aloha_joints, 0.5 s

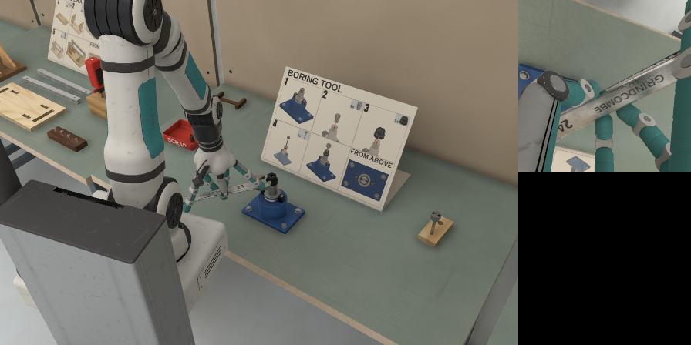R joints -6 6 145 -7 27 -28, 377 18 960, 4 -5 -100, 77 64 0, 24, tips 0 -21 146, 99 -32 141, 12 16 146, -12 16 146, -100 -33 140. Torso joints 731. Base. Camera -502 -493 1864, 70 32 -64, 38 -92 -5
[-0.098, 0.103, 2.529, -0.121, 0.472, -0.493, 0.15, 0.000, -0.021, 0.146, 0.099, -0.032, 0.141, 0.012, 0.016, 0.146, -0.012, 0.016, 0.146, -0.100, -0.033, 0.140, 0.731, 0.000, 0.000, 0.000]

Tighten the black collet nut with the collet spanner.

[-0.047, 0.142, 2.469, -0.114, 0.490, -0.557, 0.06, 0.000, -0.010, 0.141, 0.100, -0.033, 0.140, 0.011, 0.008, 0.143, -0.011, 0.008, 0.143, -0.100, -0.032, 0.141, 0.731, 0.000, 0.000, 0.000]
